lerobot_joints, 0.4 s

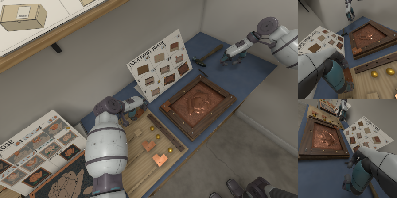R joints 33 32 -6 88 63 -86 -51, 681 -345 905, 0 0 -100, 53 85 1, 11, tips 24 36 133, 26 81 135, 8 54 93. L joints 57 46 -50 78 91 -66 -55, 730 290 905, 1 0 -100, -35 94 -1, 55, tips 21 -19 153, 30 -94 154, 5 -95 154. Torso joints 557. Base. Camera 341 328 1607, 52 -16 -84, -52 -84 -16
{"right_j1.pos": 33.3, "right_j2.pos": 32.3, "right_j3.pos": -5.5, "right_j4.pos": 88.0, "right_j5.pos": 63.4, "right_j6.pos": -85.6, "right_j7.pos": -50.5, "right_grip.pos": 9, "right_thumb_x.pos": 24.0, "right_thumb_y.pos": 35.8, "right_thumb_z.pos": 133.2, "right_index_x.pos": 25.9, "right_index_y.pos": 80.9, "right_index_z.pos": 135.1, "right_middle_x.pos": 8.5, "right_middle_y.pos": 54.0, "right_middle_z.pos": 93.0, "left_j1.pos": 56.6, "left_j2.pos": 46.1, "left_j3.pos": -49.7, "left_j4.pos": 77.7, "left_j5.pos": 90.8, "left_j6.pos": -65.9, "left_j7.pos": -55.1, "left_grip.pos": 46, "left_thumb_x.pos": 21.2, "left_thumb_y.pos": -19.1, "left_thumb_z.pos": 152.9, "left_index_x.pos": 29.7, "left_index_y.pos": -93.8, "left_index_z.pos": 154.5, "left_middle_x.pos": 5.5, "left_middle_y.pos": -94.7, "left_middle_z.pos": 154.3, "t1.pos": 556.5, "forward.pos": 0.0, "left.pos": 0.0, "turn_left.pos": 0.0}

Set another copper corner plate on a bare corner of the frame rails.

{"right_j1.pos": 33.2, "right_j2.pos": 32.3, "right_j3.pos": -5.6, "right_j4.pos": 87.9, "right_j5.pos": 63.3, "right_j6.pos": -85.5, "right_j7.pos": -50.6, "right_grip.pos": 10, "right_thumb_x.pos": 23.7, "right_thumb_y.pos": 35.4, "right_thumb_z.pos": 133.5, "right_index_x.pos": 25.7, "right_index_y.pos": 80.9, "right_index_z.pos": 135.1, "right_middle_x.pos": 8.5, "right_middle_y.pos": 54.1, "right_middle_z.pos": 93.1, "left_j1.pos": 53.2, "left_j2.pos": 46.7, "left_j3.pos": -53.2, "left_j4.pos": 96.7, "left_j5.pos": 70.1, "left_j6.pos": -56.2, "left_j7.pos": -16.5, "left_grip.pos": 33, "left_thumb_x.pos": 22.3, "left_thumb_y.pos": -37.9, "left_thumb_z.pos": 150.0, "left_index_x.pos": 29.1, "left_index_y.pos": -82.2, "left_index_z.pos": 152.5, "left_middle_x.pos": 5.7, "left_middle_y.pos": -88.4, "left_middle_z.pos": 153.0, "t1.pos": 557.1, "forward.pos": -0.1, "left.pos": -0.1, "turn_left.pos": 0.0}
